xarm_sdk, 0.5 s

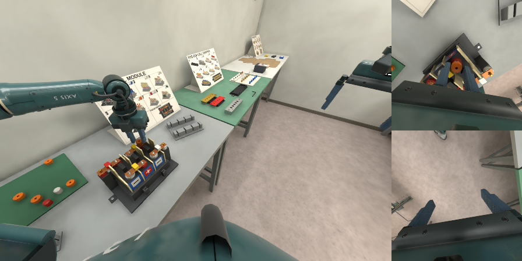R 451 -387 297, -1 -1 -100, 71 70 -1, 110. L 449 267 134, 0 -2 -100, 10 -99 2, 31. Base. Camera 113 8 495, 75 8 -66, 10 -99 0
right.set_servo_cartesian([450.9, -387.1, 297.1, -179.5, 0.0, 134.5])
right.set_gripper_position(850)
left.set_servo_cartesian([449.4, 267.1, 133.5, 179.1, 0.2, 5.7])
left.set_gripper_position(241)
base.move(0.0, 0.0, 0.0)

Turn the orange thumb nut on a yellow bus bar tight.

right.set_servo_cartesian([450.9, -387.0, 297.0, -179.5, 0.0, 134.5])
left.set_servo_cartesian([449.5, 266.9, 133.2, 179.9, 0.6, 67.6])
